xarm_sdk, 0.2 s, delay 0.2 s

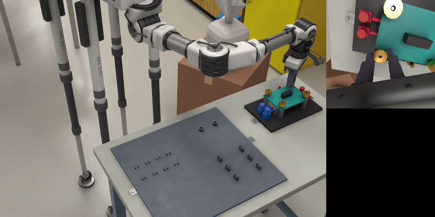R 704 321 80, 0 0 -100, 20 -98 0, 25. Base. Camera 1258 -885 1038, -54 52 -66, 70 72 0
arm.set_servo_cartesian([704.0, 320.9, 79.7, -180.0, -0.2, 11.5])
arm.set_gripper_position(191)
base.move(0.0, 0.0, 0.0)

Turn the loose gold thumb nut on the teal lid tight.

arm.set_servo_cartesian([707.5, 321.7, 80.7, -180.2, -0.8, 30.6])
arm.set_gripper_position(113)
base.move(0.1, 0.1, 0.0)
